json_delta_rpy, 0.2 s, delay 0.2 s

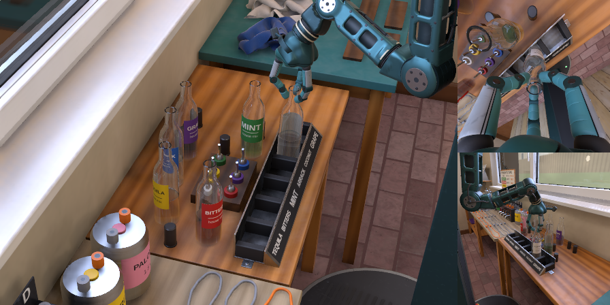R 336 -21 206, 0 0 -100, -87 -50 0, 20, tips 0 -16 152, 17 10 151, -17 10 152. Base. Camera -208 1405 1174, 36 -71 -60, -88 -46 3

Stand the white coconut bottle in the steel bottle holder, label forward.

{"arm": {"position": {"x": -0.4, "y": 0.4, "z": 0.4}, "rotation": {"roll": -0.1, "pitch": -0.1, "yaw": -9.9}, "grip": 0.03}}
